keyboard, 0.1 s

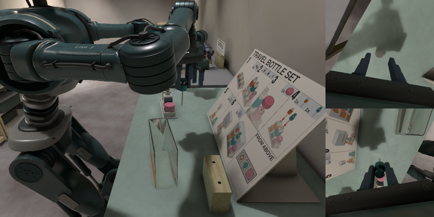R 59 241 627, -1 100 0, -90 -1 -44, 26. L 162 360 965, 0 100 0, 41 0 -91, 46. Base. Camera 428, -1 46 89, 100 2 0

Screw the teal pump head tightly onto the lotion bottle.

R> a5 f1 w22 q8 x8
